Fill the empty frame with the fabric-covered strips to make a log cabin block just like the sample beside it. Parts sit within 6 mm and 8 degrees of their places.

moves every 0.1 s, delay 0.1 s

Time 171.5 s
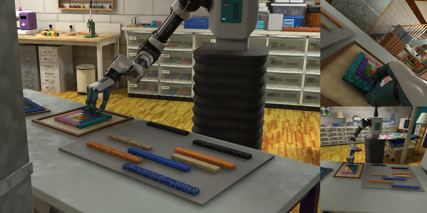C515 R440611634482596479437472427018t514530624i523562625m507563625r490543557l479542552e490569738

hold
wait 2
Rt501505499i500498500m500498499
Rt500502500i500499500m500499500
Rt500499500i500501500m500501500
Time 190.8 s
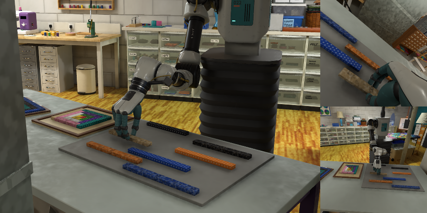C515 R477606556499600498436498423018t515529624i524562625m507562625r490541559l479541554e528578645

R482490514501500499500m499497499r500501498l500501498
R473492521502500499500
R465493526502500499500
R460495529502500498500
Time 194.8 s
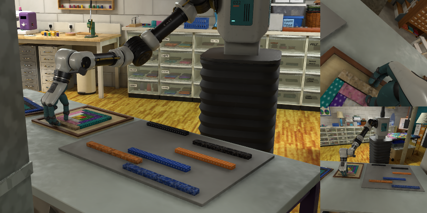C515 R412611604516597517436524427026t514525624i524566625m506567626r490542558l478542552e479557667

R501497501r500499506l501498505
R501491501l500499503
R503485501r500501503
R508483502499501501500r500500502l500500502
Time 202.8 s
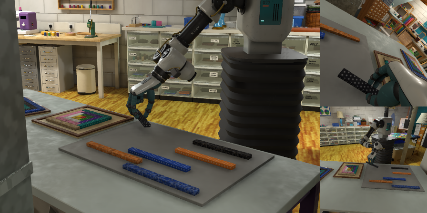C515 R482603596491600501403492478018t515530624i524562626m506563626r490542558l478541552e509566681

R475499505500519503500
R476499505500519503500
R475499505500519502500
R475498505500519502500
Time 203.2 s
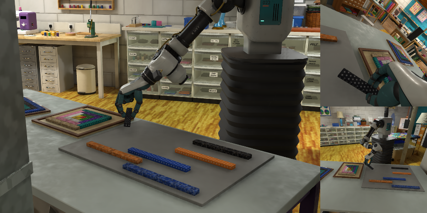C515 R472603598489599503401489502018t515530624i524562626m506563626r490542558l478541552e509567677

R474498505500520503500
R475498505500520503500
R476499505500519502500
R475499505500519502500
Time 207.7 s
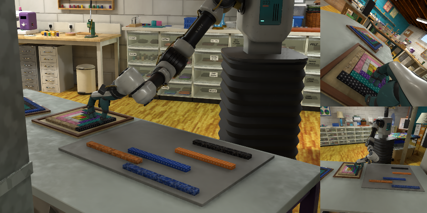C515 R445607603478596517425472560027t515526625i524567626m506568626r490539562l479539556e515566651

R525487487500490498500r500500502
R533489482500486498500r500500502l500500502
R540493478501484497500r500500502
R543495476501482497500l500500502
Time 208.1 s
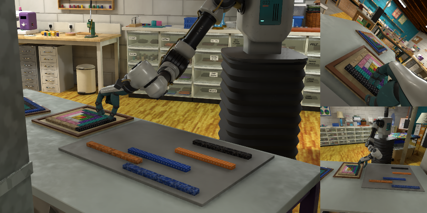C515 R458603596478597513414474545026t515526625i524567626m506568626r490539565l478539558e519570654

R544497475500481496500r500501501l501500501
R545498474500481496500r500501501l501500501
R544498474500481496500
R544499474500481496500
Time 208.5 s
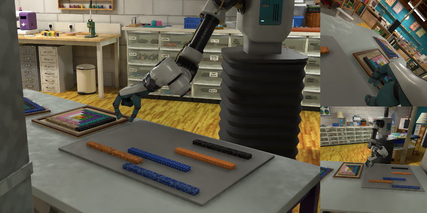C515 R476603585480598508404479520026t515526625i524567626m506568626r490540566l479539559e529576653

R545499474500481496500
R545499475500481497500
R544498475500481497500
R545498474500480496500
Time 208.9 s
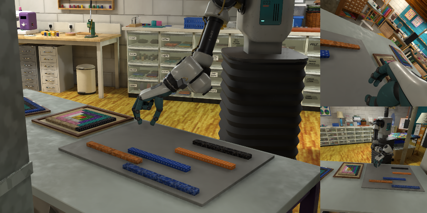C515 R495603574483599504402484492026t515526625i524567626m506568626r490540566l479539560e542580650

R544498474500481496500
R544499475500481496500
R544499475500481496500
R544499475500481497500
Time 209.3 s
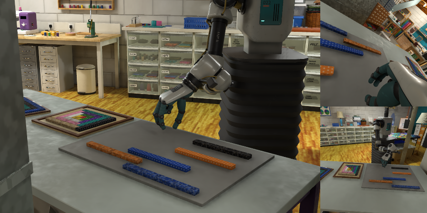C515 R513603563488599501407489466026t515526625i524567626m506568626r490540566l479539560e555582647

R545498474500481497500
R544499474500481496500
R544500474500481496500
R543501475500481496500
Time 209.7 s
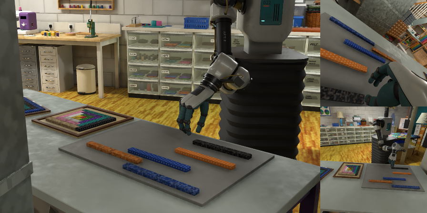C515 R532603551493600499419494441026t515526625i524567626m506568626r490540566l479539560e567581642

R540503478500483496500
R534504481500486497500
R525506486500489498500
R516507491499493499500
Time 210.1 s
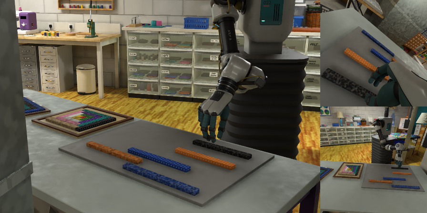C515 R546606543498600499434498425026t515526625i524567626m506568626r490540566l479539560e575578639

R508509497499497499500
R503511500
R501510501
R500507501500500500500
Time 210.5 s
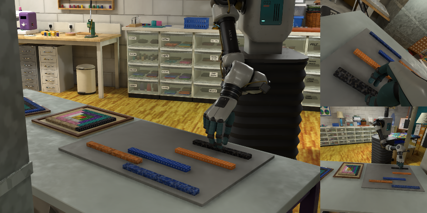C515 R548610542499600498436498424026t515526625i524567626m506568626r490540566l479539560e575579639

hold
R501499501
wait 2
Rt500507500i499493500m500494500
hold
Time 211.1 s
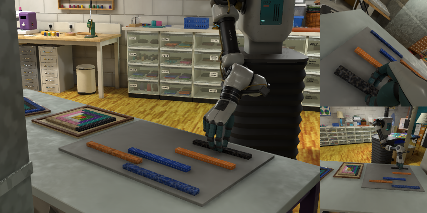C515 R548611542499600498436498423026t515526625i524567626m506568626r490540566l479539560e575579640

Rt500506499i500492499m500494499
Ri500496499m500498499
Rt500508497i499495498m500497498r500500499l500500499
Rt501511497i499495498r500500497l500500497
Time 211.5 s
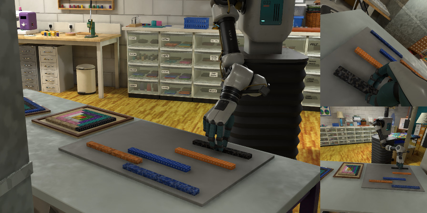C515 R548611542499600498436498423019t515529625i524562626m506563626r490540566l479539560e575579640

Rm500497499
R501494501t501509498r500500497l501500497
R501490501m500496499r500500497l501501498
R501486500
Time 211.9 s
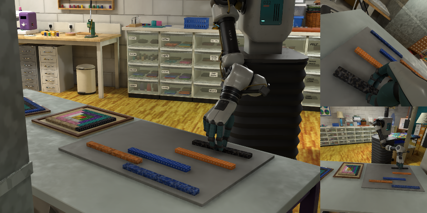C515 R548610542499600498436498423018t515530625i524562626m507563625r490540563l479539556e575579640

R500485501r500500497l500500498
R495485504499498501500
R488487509499495501500t502509498r500501498l500500498
R479491516498493501500
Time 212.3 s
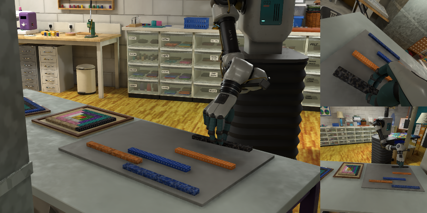C515 R547605543498600497437497422018t515530625i524562626m507563625r490540560l479540554e573579640

R471493520497491501500
R465495524496488502500r500501499l500501499
R461496527495486503500
R460498528495486503500
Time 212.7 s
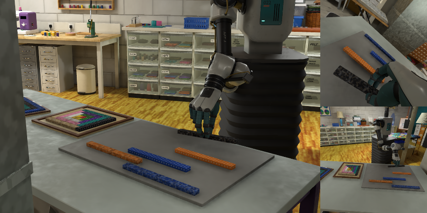C515 R534603551496600493450492414018t516530625i524562626m507563625r490541558l479541553e557584652

R461499527495487502500
R466500524496488502500
R471500521497489502500
R479500515497492501500
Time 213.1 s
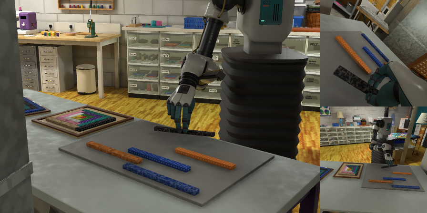C515 R518604561495599485467485407018t516530625i524562626m507563625r490542558l478541552e531581670

R486500510498495501500
R494500504
R499499501
hold
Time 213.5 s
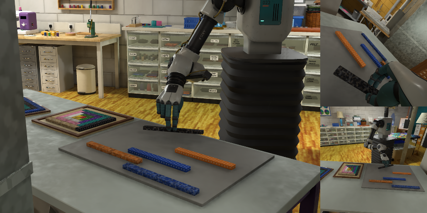C515 R512604565495598483473482405018t516530625i524562626m507563625r490542558l478541552e524577675

hold
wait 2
R500500500
hold
hold
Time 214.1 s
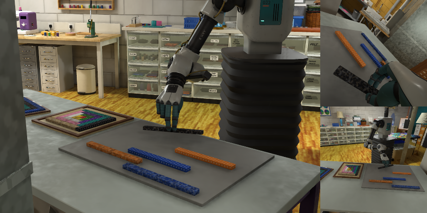C515 R512604565495598483473482405018t516530625i524562626m507563625r490542558l478541552e524577675

hold
B499498497
B496493488
B492486475
B488479462
